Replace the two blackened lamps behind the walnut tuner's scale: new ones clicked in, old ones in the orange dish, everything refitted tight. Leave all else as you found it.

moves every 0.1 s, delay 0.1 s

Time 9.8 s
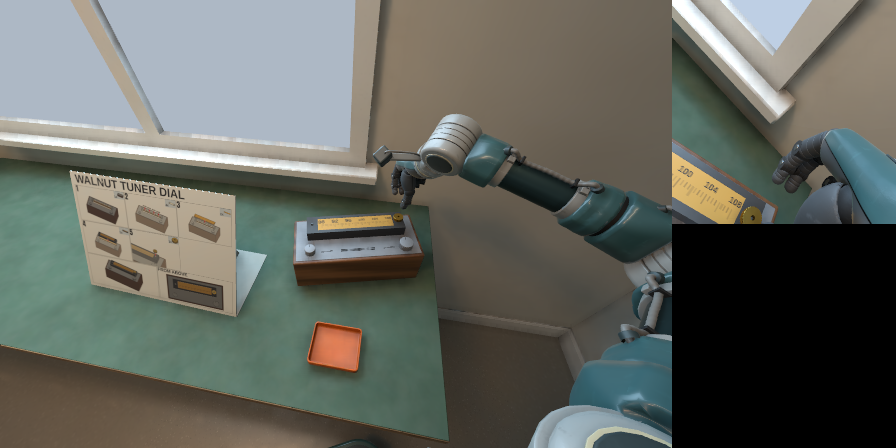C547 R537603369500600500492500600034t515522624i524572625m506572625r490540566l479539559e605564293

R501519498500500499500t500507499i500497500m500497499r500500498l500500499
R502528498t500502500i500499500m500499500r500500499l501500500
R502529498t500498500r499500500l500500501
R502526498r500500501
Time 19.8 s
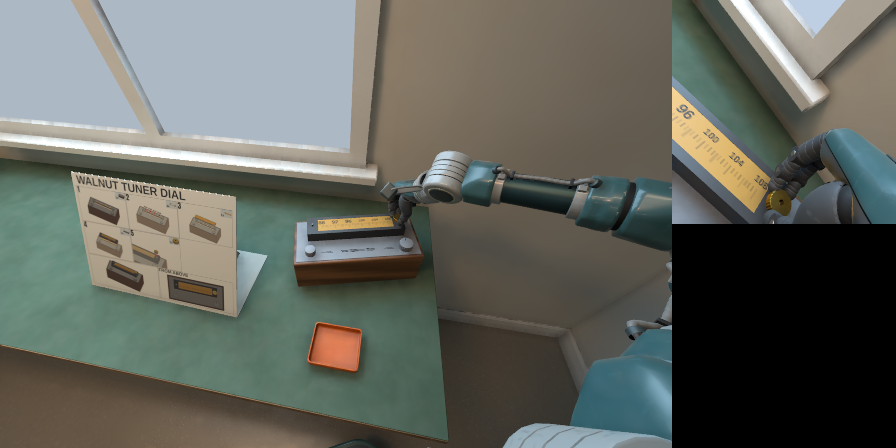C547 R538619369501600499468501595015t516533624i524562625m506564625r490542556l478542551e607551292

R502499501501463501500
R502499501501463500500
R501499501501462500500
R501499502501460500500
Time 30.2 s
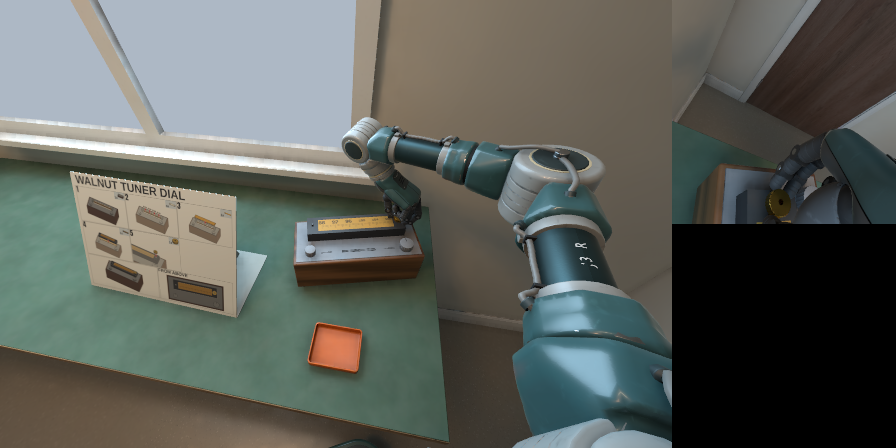C547 R538619369500600500591500459022t515529624i524565626m507566625r490540566l479538559e570557321

Rt500504500
Rt500506498i499493498m499496498r500500499l500501500
Rt501510496i499490497m499494497r500500497l501501498
Rt501512496i499489497m500493498
R500499498t501515495i499490497m500493498r500500497l501501497
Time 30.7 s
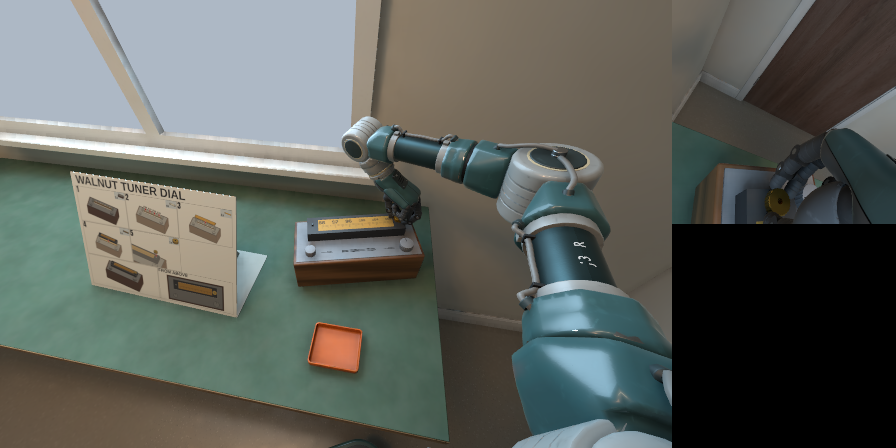C547 R538619369500600500591500459019t515531624i524564625m506565624r490540565l479539559e570557321

Rt502517494i498489497m500493498r500500497
Rt502518494l500500498
Rt502519494i498489497m500493498r500500497l500500498
Rl500500498
R499499498501496500500e500492501
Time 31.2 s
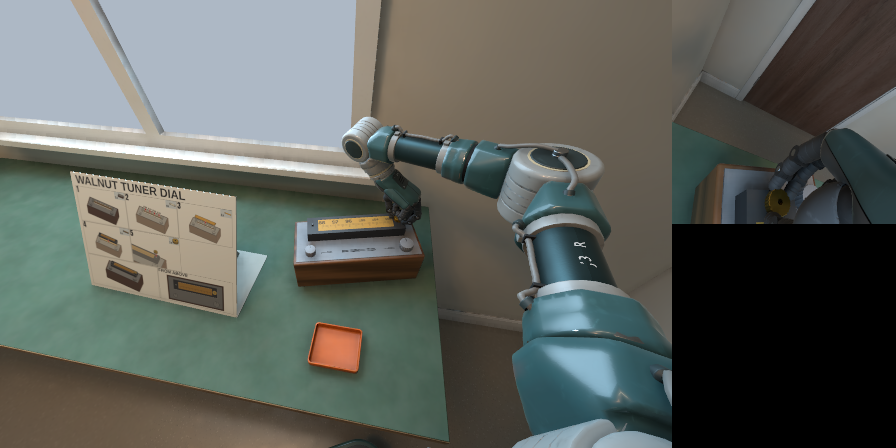C547 R538619369500600500591500459017t515532624i524563625m506564624r490540561l479540555e570557321

R499499498501477500500t503520493m499492497r500501497l500501498e508487497
R500499498500456500500
R500499498500443500500e528486486
R500499498500440499500t502522492i497487496m500492497r500501499l500501499
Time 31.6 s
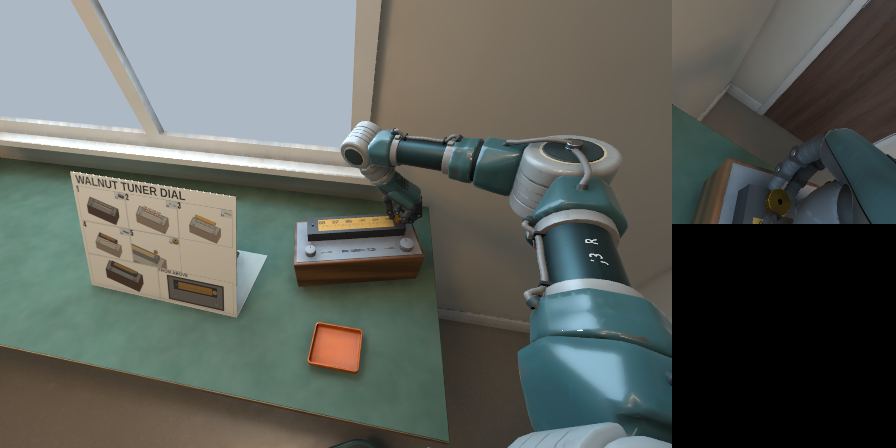C547 R538619369500600500599500487016t516532624i525563625m506563625r490541557l478541552e574553319

R500499498501440500500t502525490i497486495m500491496l500501499
R501499498500440500500t501526490i497485495r499501499e542495471
R501499498500440500500r499501499
R501499499500440500500r500502499
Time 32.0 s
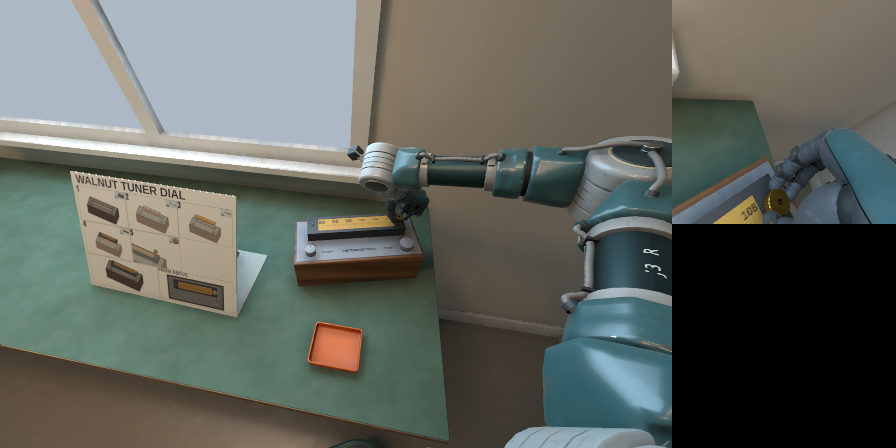C547 R538619369500600500576500565016t517532624i524563626m505563624r490542556l478542551e588549311

R501499499501441500500e538503462
R501499499501443500500
R501499499500449501500
R501499499500455501500
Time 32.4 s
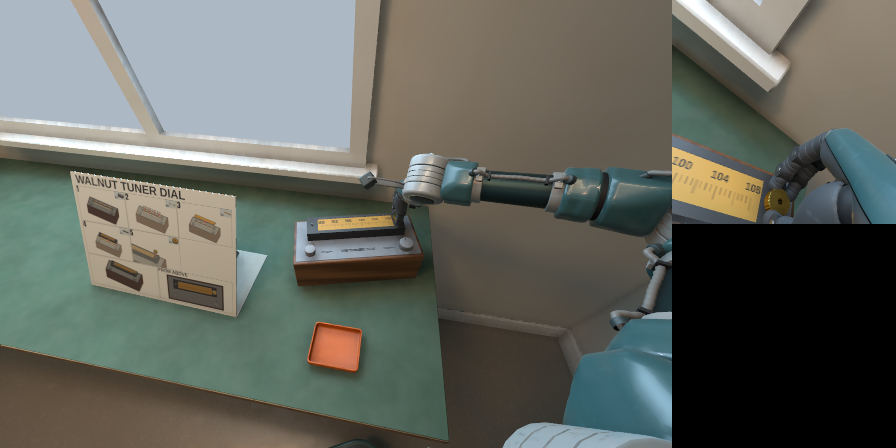C547 R538619369501600500505500600016t516533624i524563626m505563624r490543556l478542551e603549297

R501499500500459501500
R501499500500462501500
R501499500500464501500e501498498
R501499500500464500500t500524490i497484494
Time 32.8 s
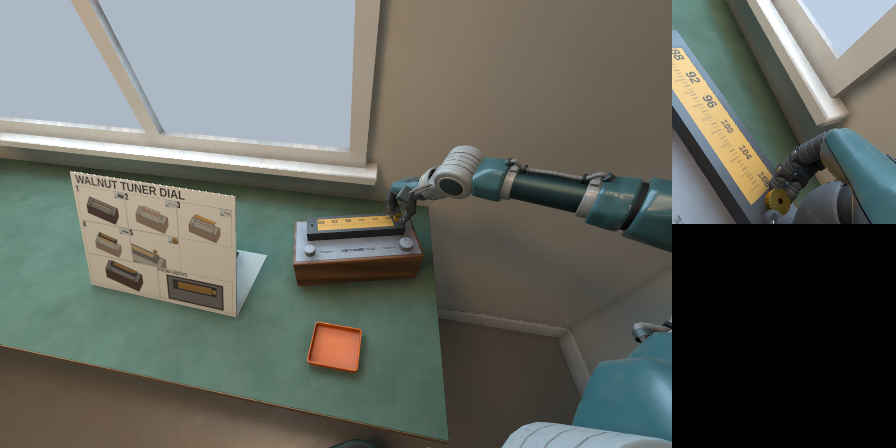C547 R539619369501600500448501585016t516533624i524564626m505564624r490543556l478542551e607550291

R500499501500463500500
R500499501500461500500
R500499501500459501500
R500499501499453501500
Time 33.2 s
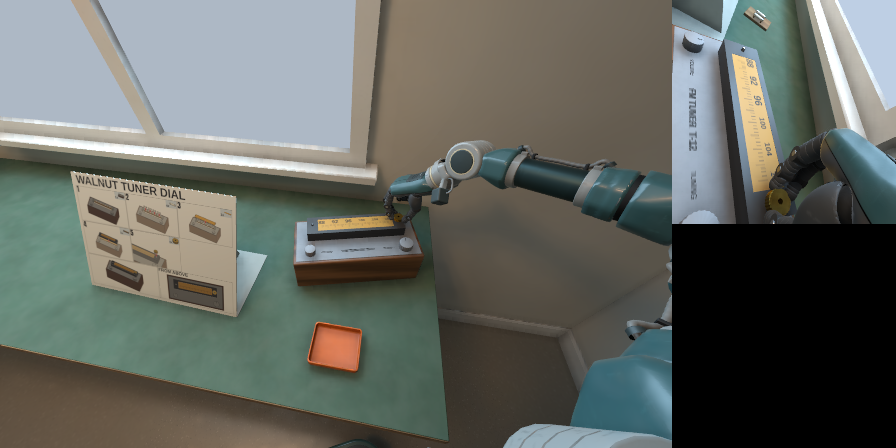C547 R539619369502600500413501549016t516533624i524564626m505564624r490543556l478542551e606551294

R499499501499446500500
R499499501499442500500
R499499500499440500500e454518539
R498499500499440500500e448512540
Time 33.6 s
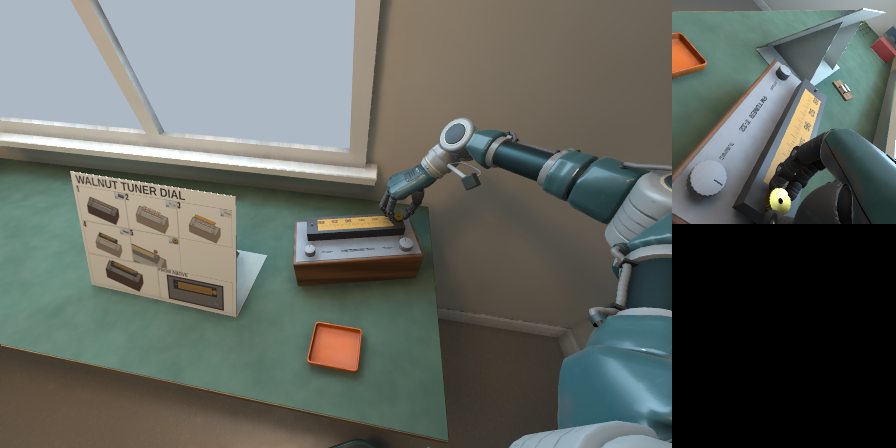C547 R539619369501600501402501480016t516533624i524564626m505564624r490543556l478542551e595555305

R498499499499440500500t500521492i498484495
R498498499499440499500t500510497i499493498m500496499e447498530
R498499499499441499500t501500500i500501500m500501500
R498498499499473499500t501499500
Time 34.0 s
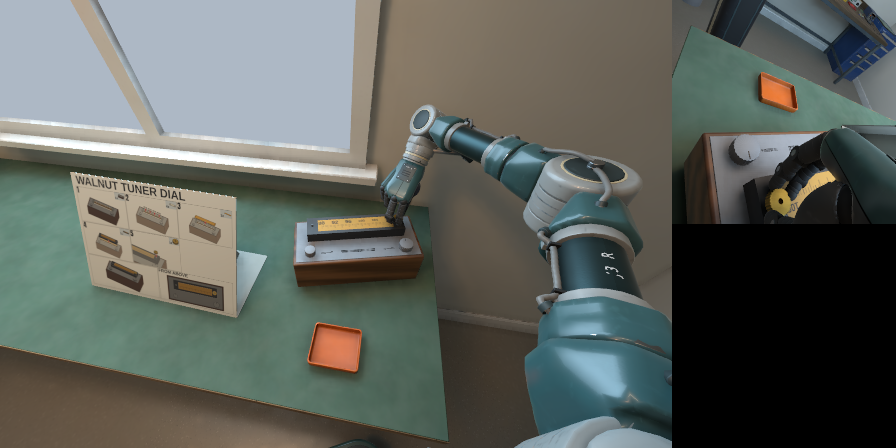C547 R539619369500600501449501414016t515533624i524563626m505564625r490543556l478542551e576558318

R499499498499517499500t500499500i500502500m500502500e507501496
R501499498500550500500t499498500i499501500m500502500
R501499498500559500500t500497500i499503500m500504500e544499475
R500499498500561501500t500494500i499504499m500504500r500498504l501498502
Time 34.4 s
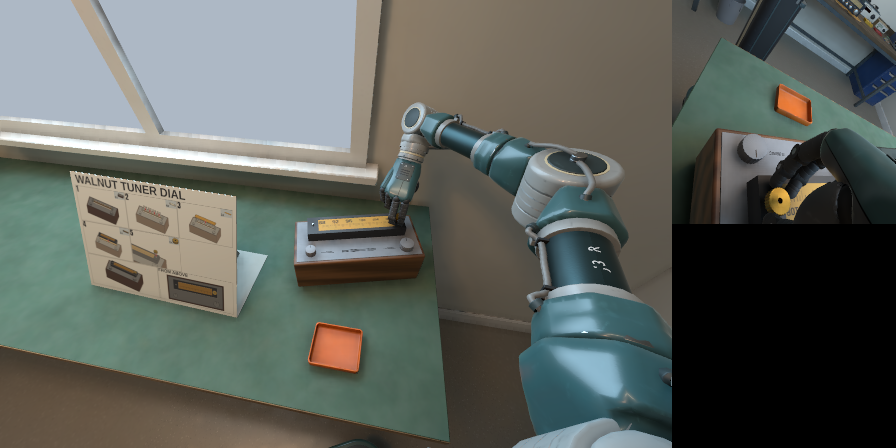C547 R539619369501600501446501416022t516530624i524567626m505567625r490543556l478542551e577557318

R499498498500561501500i500502499m501504500l500499503
R499498497500562501500m501501500r500498507l501498505
R499498497500561501500m501499500r500500504l500499504e541494461
R498498498500556501500r500500502l500500502
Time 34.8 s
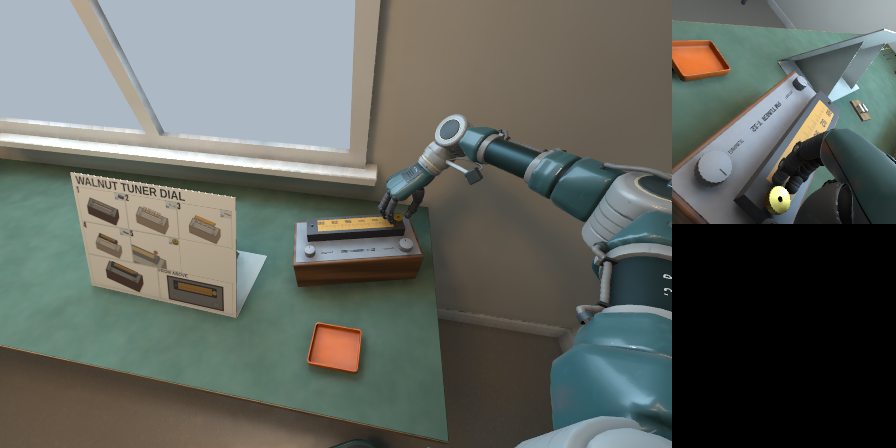C547 R539619369502600500401502484031t515525624i523570625m506571625r490541560l478540554e596557304

R498499498500549501500r500500502l500500502
R498499498501544501500
R498499498501541501500l500500502
R498499498501539501500r500500502
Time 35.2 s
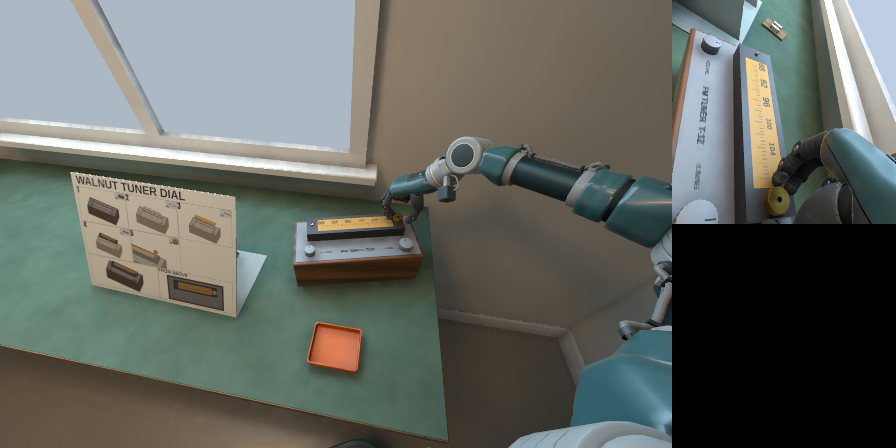C547 R539619369501600499414501551030t515525624i524570625m506570625r490541564l478540558e606554293

R498500498500538500500l500500501e503495495
R498499498500539500500r500499501
R498499499500541500500r500499501l501499501
R499500499501543500500
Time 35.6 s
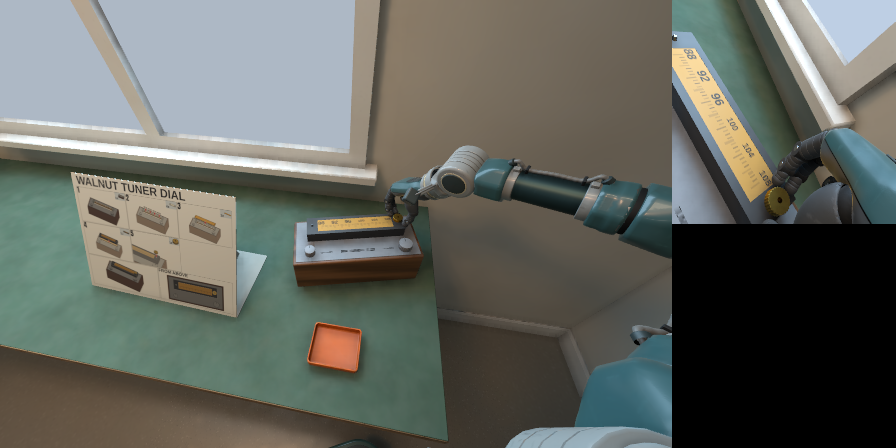C547 R539619369501600499452501588030t515525624i524570625m506570625r490541566l478540559e608553291

R499500499501548500500
R498499499500555500500
R498499500500560500500e467500537
R498499500500561499500
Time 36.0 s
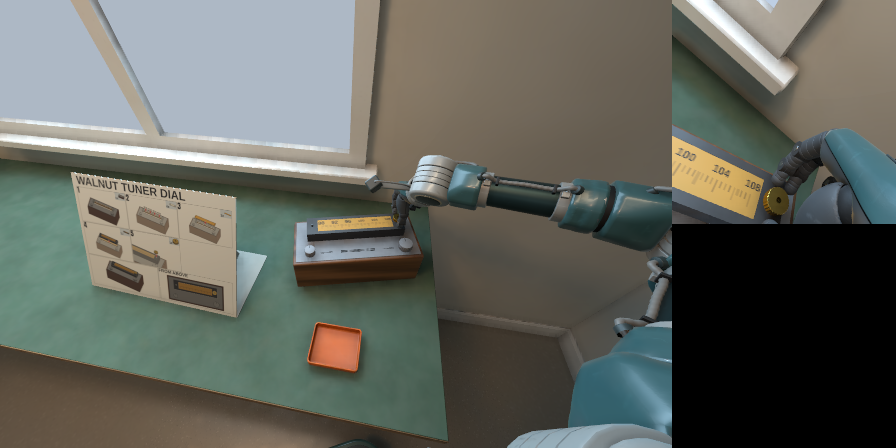C547 R538619369499600500516500599030t515525624i524570625m506570625r490540566l479539560e602554298

R498500499500561499500e458501539
R498500498499561499500
R499499499499561499500e457505530
R499500498498560500500m500499500
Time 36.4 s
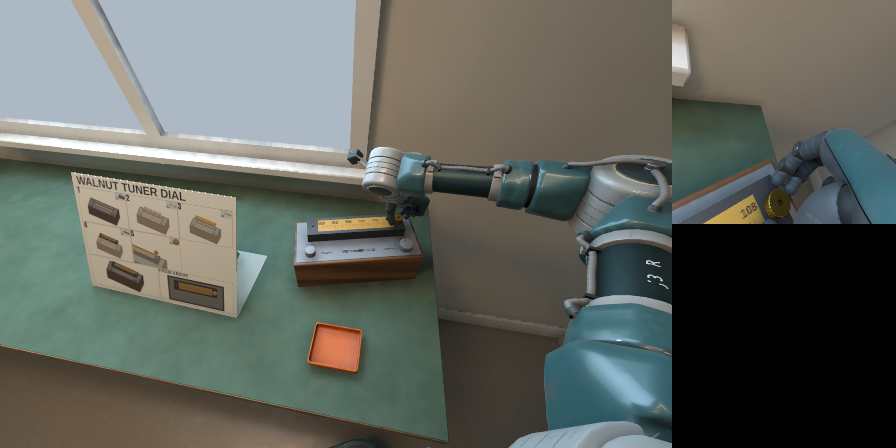C547 R538619369499600501584500554030t515525624i524570625m507570625r490540566l479539560e587555312

R499500498499560500500t500506500i500494500m500494500
R499500498499559500500t500502500i500497500m499500500
R499499499499542500500t500509498i500497499m500497499r500500499l500500499
R499498500500520500500t499501500i500498500m500497500r499500500l500501500
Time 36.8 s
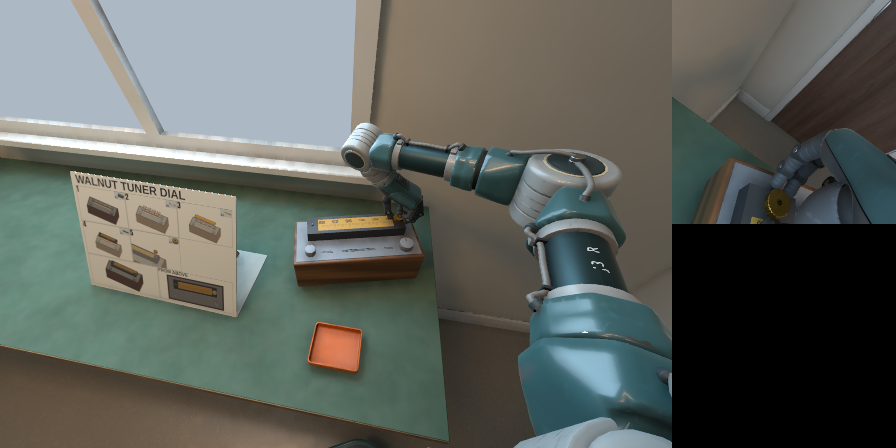C547 R538619369500600500597500475023t516528624i524566625m506566625r490540566l479539560e573558320

Rt499502501i500497501e488467504
Rt500498501i500501501m500501501e489464504
Rt501511497i499497499m500497499r500501498l500500499
Rt503521493i499492497m499492496r500500497l500500497
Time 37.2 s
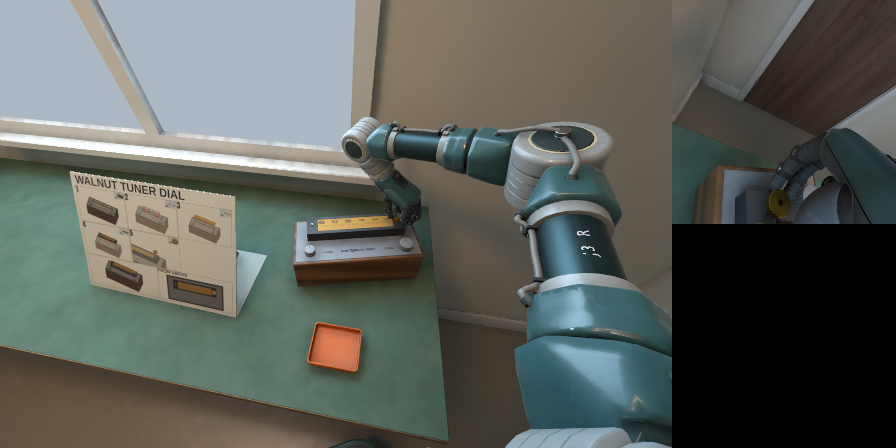C547 R538618369500600501591500459022t515529625i524565626m506565625r490540566l479540560e568548322

Rt503525490i498488495m499488494
R500499498500491500500t503523491r500500497l501500498
R500499498500470500500t503524490i498487496m500487495r500500497l501501498
R500498498500451500500t502524491m500488496l501501498e522487489
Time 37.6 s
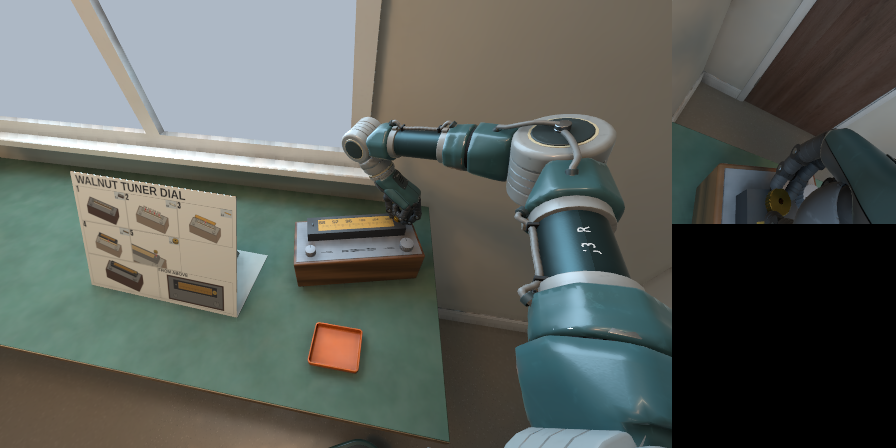C547 R538619369500600500593500462016t515533623i523564624m505564624r490540563l479540557e568547321

R501498497500441499500r500500497l500500498
R501498498500440499500l500500498
R501499498500440500500t501525490r500501497l500500498e539495476
R501499499500440500500
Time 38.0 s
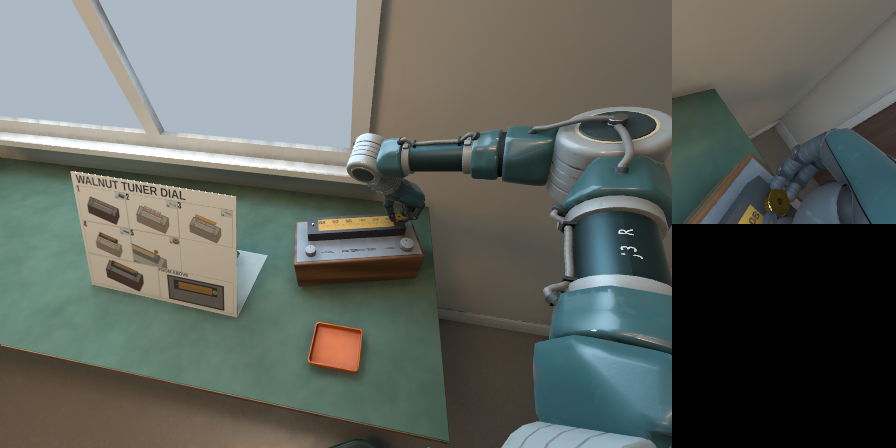C547 R539619369500600500594500535016t516532624i523564625m505562624r490540560l478540554e579543316

R501499499501440500500r500501498l500501498e544500466
R501499499501441500500
R501499499500442500500
R501499499500444500500t500525490r500501499e532507466
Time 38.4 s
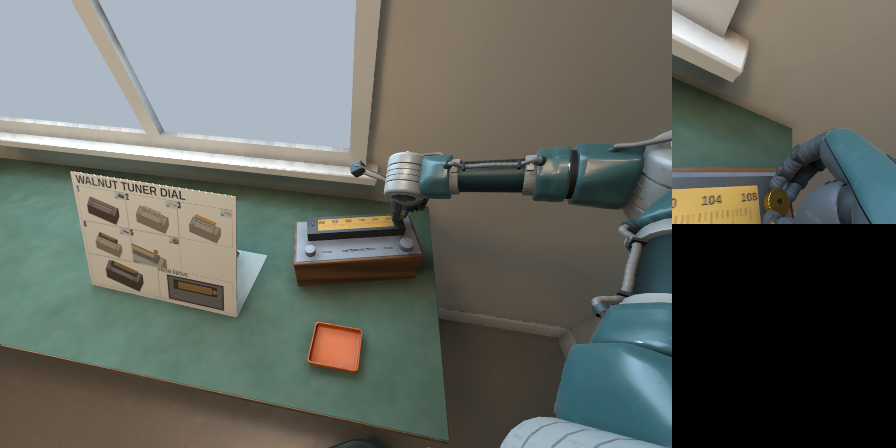C547 R539619369501600499538500592016t516532624i523564625m505562624r490541557l478541552e596543304

R501498499501451501500
R500499499501458501500
R500499499500463501500t499524490r500502499l500500499
R500499500500464501500
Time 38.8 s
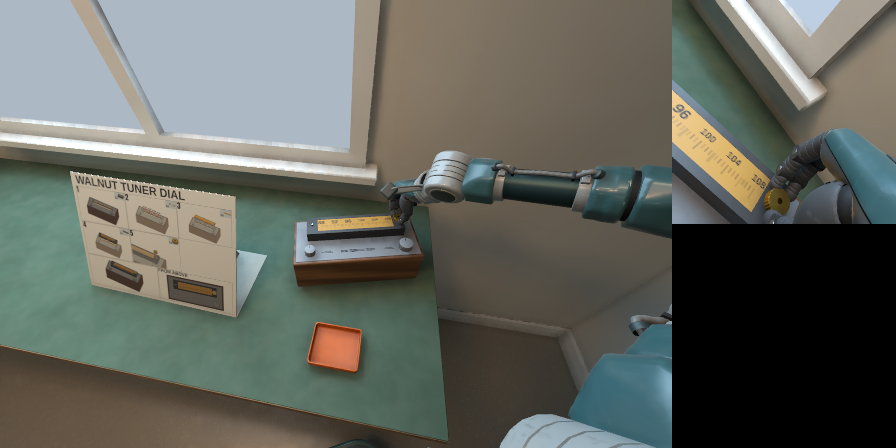C547 R539619368501600500470500595016t516533624i523564625m505563625r490542556l478542551e605545293

R501499500500465501500e503508497
R501498500500466500500e501515501
R500499500500465500500e497520507
R500499500500462500500e494520511
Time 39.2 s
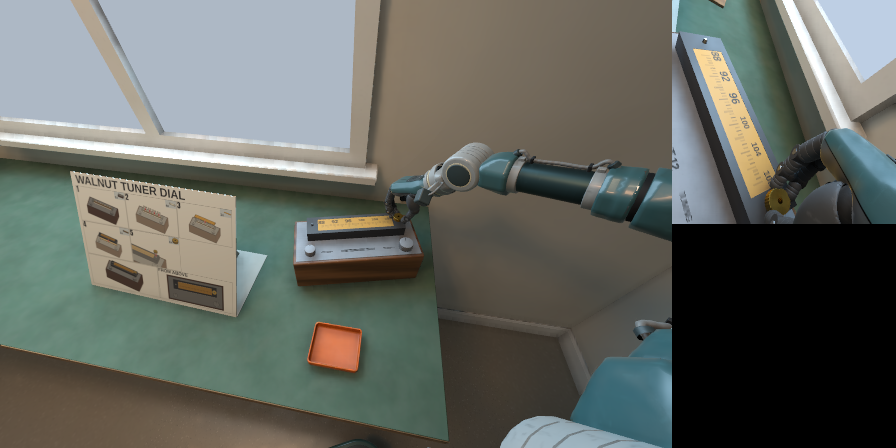C547 R539619369501600500429501570016t515533623i524564625m505563625r490544556l478542551e607548292

R500498500500460501500
R500498500499454501500
R499498501499447500500t499523491
R499499501499442500500
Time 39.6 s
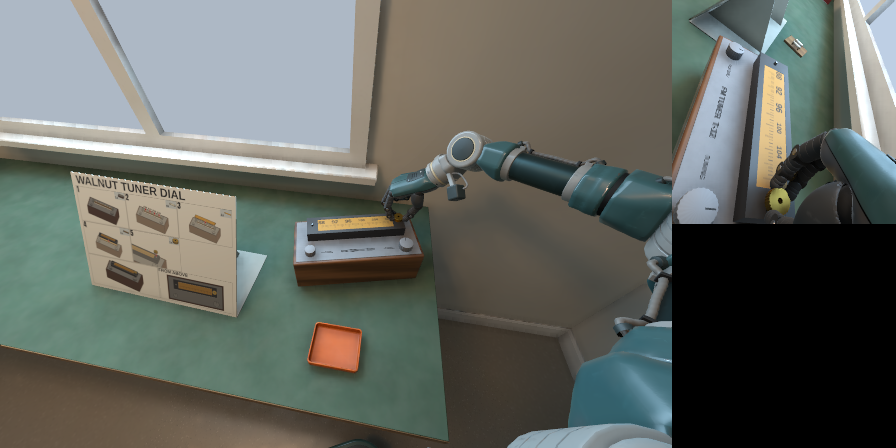C547 R539619369501600501402501521016t515533623i524564625m505564625r490544556l478542551e603554297

R499499500499440500500
R498499500499440500500
R498499500499440500500t499522492e445501537
R498499499499440499500t499511497i499494499m500494498
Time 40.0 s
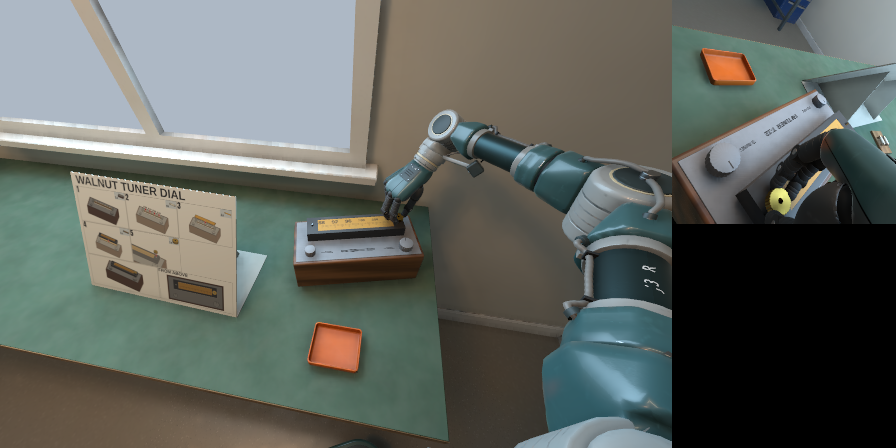C547 R539619369500600501417501444016t515533623i524564625m505564625r490544556l478542551e587558312

R498498499499440499500t501500500i500501500m500500501
R498499499499468499500t501499500i500501500m500501500
R499499498499513499500t500499500i500502500m500501500e504499498
R501499497500547500500t499498499m500502499
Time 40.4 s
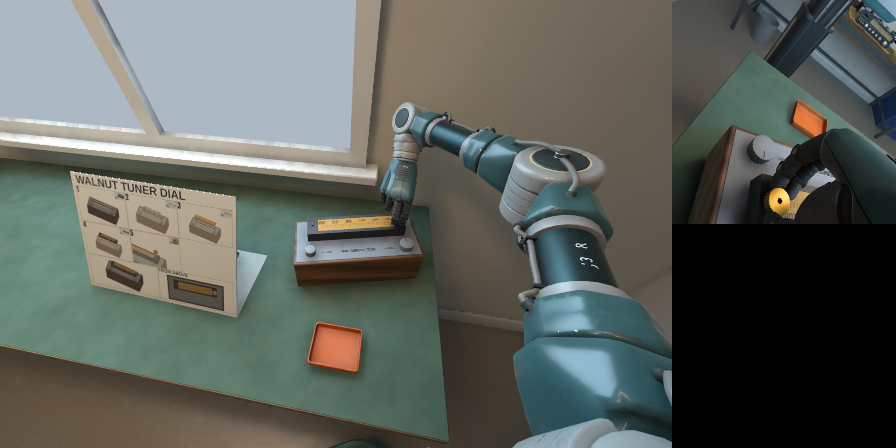C547 R539619370500600500475500403019t516531624i524566625m505565626r490544556l478542551e571557321

R502498498500559500500t500497500i500502500m500503500
R500499498500561501500t500497500i500503500m500504500e549501469
R499498498500562501500t500498500i500502500m500503500
R499498497500561501500
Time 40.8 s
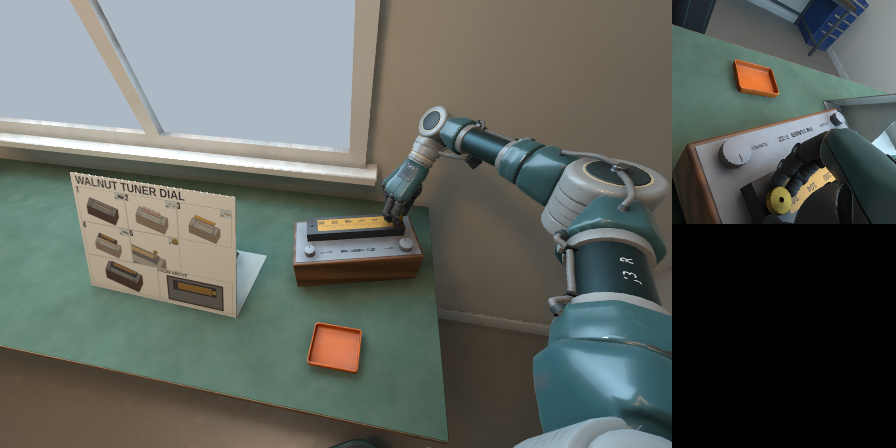C547 R539619369501600501418501443025t515528624i524569626m505569625r490544556l478542551e586557312

R499498497500561501500t500498500i500499500m500499500r500498504l501499504e541495461
R498499498500557501500t500497501m501499500l500499503
R498499498500550501500r500498507l501498506
R498500498500544501500r500499504l500499503
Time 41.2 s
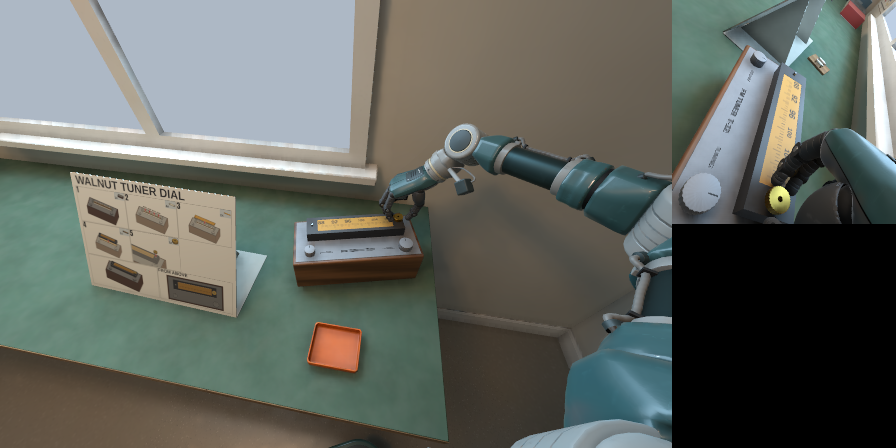C547 R539619369502600500402502521028t515526624i524569625m506569625r490542559l478541553e602555298

R499499498501541501500r500500503l500500503
R498499498501538501500r500500502l500500502
R498499498501537501500i500501500r500499503
R498500498500537500500r500500502l501500502
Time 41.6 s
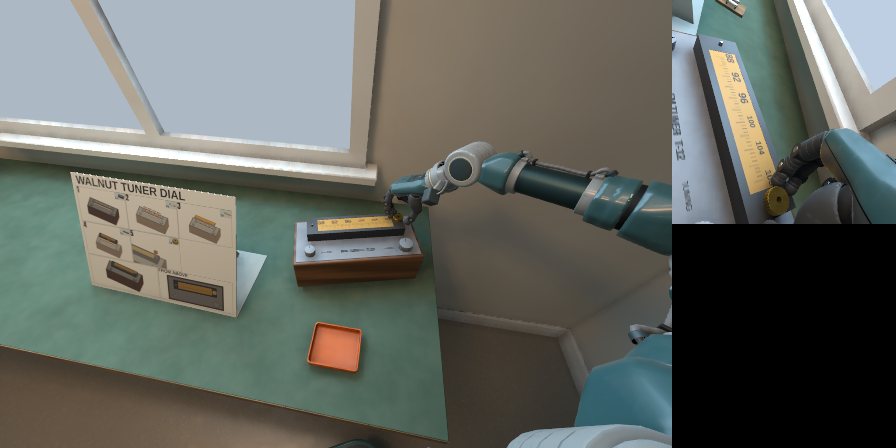C547 R539619369501600500430501571029t515525624i524569625m506569625r490541563l478540557e608553291

R498499499500539500500r500500502e495489505
R498499499500540500500l501500501
R498498499501543500500
R499500499500550500500e481496524
